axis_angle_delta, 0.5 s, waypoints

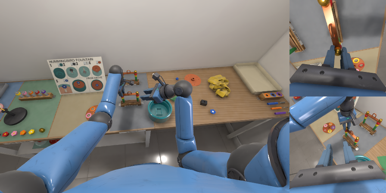R 477 -48 350, 39 66 -64, 86 -50 0, 33. L 642 106 158, 0 0 -100, -91 40 0, 21. Base. Camera 101 -7 891, 56 -6 -83, -11 -99 0

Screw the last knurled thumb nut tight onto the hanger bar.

right position: 0.0 0.0 0.0
left position: 0.0 0.0 0.0; rotation: 0.00 0.00 -1.00 45.9; gripper: 0.0
base: 0.0 0.0 0.0
